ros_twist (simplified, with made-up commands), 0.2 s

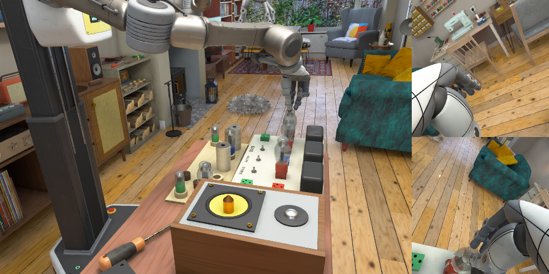R 774 -174 176, 1 0 -100, 55 84 0, 6, tips 17 39 135, 26 61 135, 6 61 134, -11 44 72. L 675 168 397, 0 0 -100, -100 0 0, 104, tips 9 10 133, 25 -112 135, 7 -113 135, -11 -113 131. Camera 607 -1113 488, -11 91 -40, 99 9 -5

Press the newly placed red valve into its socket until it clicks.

right_twist: {linear: {x: -0.003, y: 0.000, z: -0.028}, angular: {x: 0.00, y: 0.00, z: 0.00}}
right_gripper: {position: 0.003}
right_thumb: {thumb_x: -0.002, thumb_y: 0.009, thumb_z: -0.002}
right_index: {index_x: 0.000, index_y: 0.000, index_z: 0.000}
right_middle: {middle_x: 0.004, middle_y: -0.003, middle_z: 0.005}
right_ring: {ring_x: 0.000, ring_y: 0.000, ring_z: 0.000}
left_twist: {linear: {x: 0.000, y: 0.000, z: 0.000}, angular: {x: 0.00, y: 0.00, z: 0.00}}
left_gripper: {position: 0.104}
left_thumb: {thumb_x: 0.000, thumb_y: 0.000, thumb_z: 0.000}
left_index: {index_x: 0.000, index_y: 0.000, index_z: 0.000}
left_middle: {middle_x: 0.000, middle_y: 0.000, middle_z: 0.000}
left_ring: {ring_x: 0.000, ring_y: 0.000, ring_z: 0.000}
